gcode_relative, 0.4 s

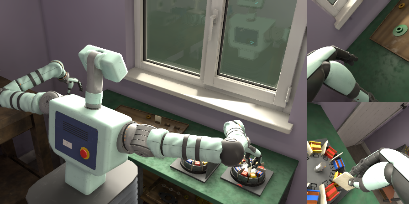R 462 -536 875, 0 0 -100, 32 -95 0, 0, tips 13 34 104, 21 43 105, 5 46 105. L 356 457 970, 0 0 -100, -100 0 0, 81, tips 13 10 103, 18 -89 104, 3 -90 105. Base. Camera -662 -787 1782, 72 50 -49, 58 -82 1

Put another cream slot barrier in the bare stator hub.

T1 G91 G1 X0.7 Y1.4 Z-5.2 A-3.5 B-1.5 C-4.3 S0.0
T1 M100 (thumb) 1.7 0.4 -0.2
